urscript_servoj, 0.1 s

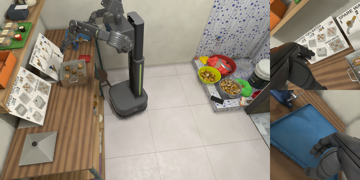R joints 106 137 -119 103 88 -40 -21, 207 -613 54, 0 0 -100, 97 -25 0, 28, tips 13 19 105, 20 60 106, 5 59 105, -8 34 55, -18 33 50. L joints 151 39 -122 108 104 -70 61, 487 140 436, 0 0 -100, -100 0 0, 81, tips 13 10 103, 18 -89 104, 3 -90 105, -11 -90 102, -24 -88 86. Torso joints 740. Base. Camera 476 1242 1266, -25 -55 -80, -91 42 0
servoj([1.8466, 2.3825, -2.0730, 1.7974, 1.5278, -0.6997, -0.3711]) # right
rq_move(165) # right
set_thumb([0.013, 0.019, 0.105]) # right
set_index([0.020, 0.060, 0.106]) # right
set_middle([0.005, 0.059, 0.105]) # right
set_ring([-0.008, 0.034, 0.055]) # right
set_little([-0.018, 0.033, 0.050]) # right
servoj([2.6346, 0.6751, -2.1246, 1.8813, 1.8096, -1.2146, 1.0722]) # left
rq_move(0) # left
set_thumb([0.013, 0.010, 0.103]) # left
set_index([0.018, -0.089, 0.104]) # left
set_middle([0.003, -0.090, 0.105]) # left
set_ring([-0.011, -0.090, 0.102]) # left
set_little([-0.024, -0.088, 0.086]) # left
set_torso([0.740])
set_base([0.000, 0.000, 0.0000])

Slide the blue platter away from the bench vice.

servoj([1.8511, 2.3752, -2.1037, 1.7828, 1.5232, -0.6703, -0.3776]) # right
set_thumb([0.012, 0.019, 0.105]) # right
set_little([-0.017, 0.033, 0.050]) # right
set_base([0.000, 0.000, 0.0002])
